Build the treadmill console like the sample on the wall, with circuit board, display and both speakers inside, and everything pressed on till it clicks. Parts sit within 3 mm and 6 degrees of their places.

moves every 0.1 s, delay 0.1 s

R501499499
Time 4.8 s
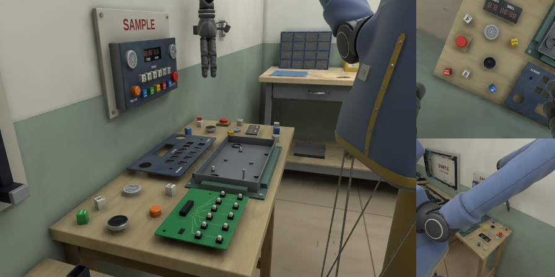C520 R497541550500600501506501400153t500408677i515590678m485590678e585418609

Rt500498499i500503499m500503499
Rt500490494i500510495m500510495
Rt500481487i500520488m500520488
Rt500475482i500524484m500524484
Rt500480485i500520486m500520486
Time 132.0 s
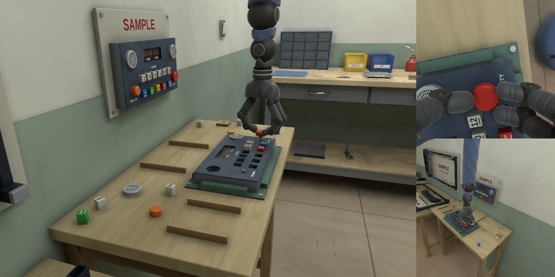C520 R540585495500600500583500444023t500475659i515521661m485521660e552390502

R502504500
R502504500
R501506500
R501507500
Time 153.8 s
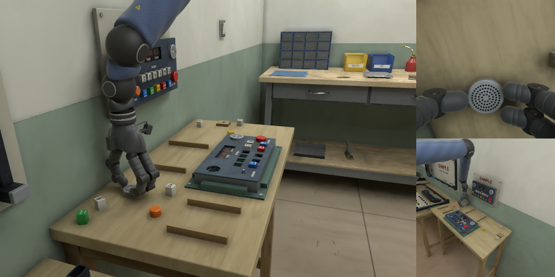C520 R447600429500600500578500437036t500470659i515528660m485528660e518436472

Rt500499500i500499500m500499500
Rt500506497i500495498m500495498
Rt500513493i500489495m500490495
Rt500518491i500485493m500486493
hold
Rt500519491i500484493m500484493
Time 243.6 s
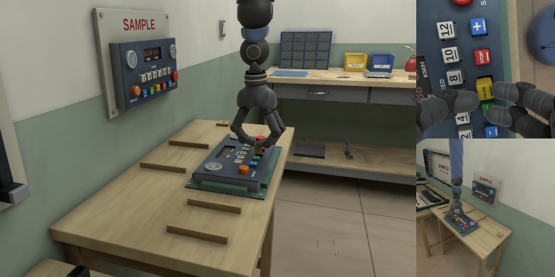C520 R532584462504600499586496449010t500481659i515516661m485511659e539388466

R503502500500502501500
R502501500
R501501500
R501502500
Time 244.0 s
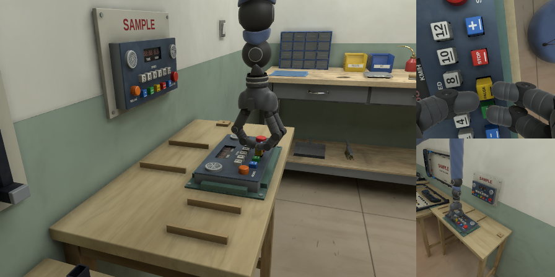C520 R532586462504600499585496448010t500481659i515516661m485511659e539389467

R501504500
R501504500
R501504500e494509499
R502503500e495508499
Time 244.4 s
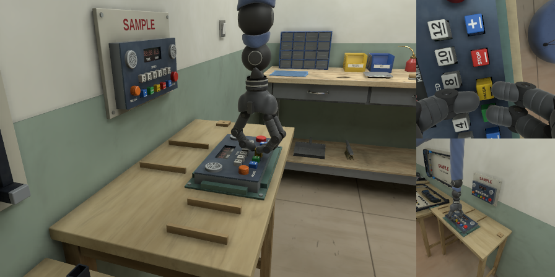C520 R532588462504600499585497448010t500481659i515516661m485511659e537392467

R502501500
hold
hold
hold
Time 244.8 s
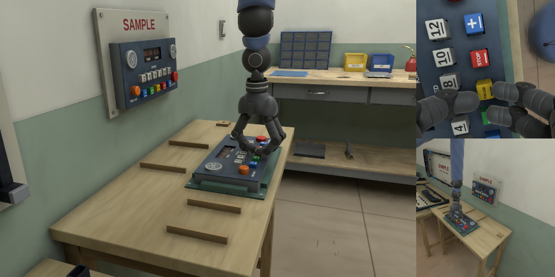C520 R532589462504600499585497448010t500481659i515516661m485511659e537392467

hold
R502498500
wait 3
R501499501t500502499i500497498
Rt500500501i500499500
R502496500t500498500i500502500m500502500
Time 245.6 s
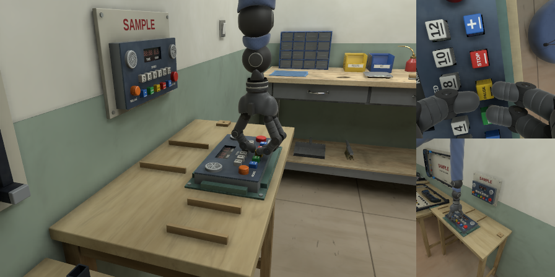C520 R532589462504600499585497448010t500481659i515516661m485511659e537392467

R503493499500500499500t500497500i500503500m500503500
R512492498495500493500t500495499i500506500m500507500
R520494496491500488500t500497500m500508501
R515500498493500491500t500498500m500507501
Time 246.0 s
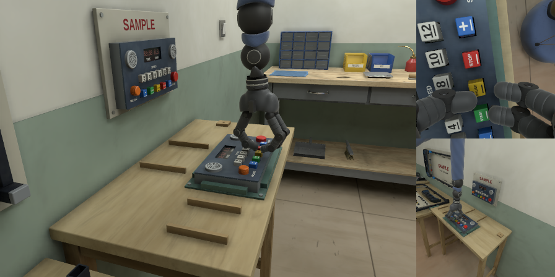C520 R537586461513599493584485449020t500477659i515521661m485517659e539391470

R506507500
R502509500499500499500
R501509500t500499501
R502511500i500500499
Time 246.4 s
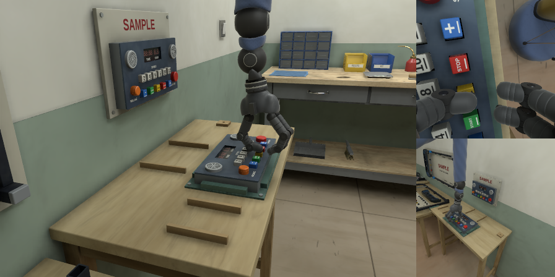C520 R538589461516598490584482449020t500479655i515522661m485521660e537394473

R503513499t500497504
Rt500496506
R504512499t500495507
Rt500494508e492516504
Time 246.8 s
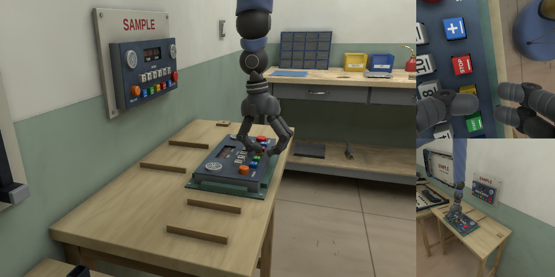C520 R538590461513599492584484449018t500481654i515522660m485521660e537395473

Rt500492509
Rt500491510
R505509498t500485510i500504500m500505500
R505501498t500475510i500512500m500513500
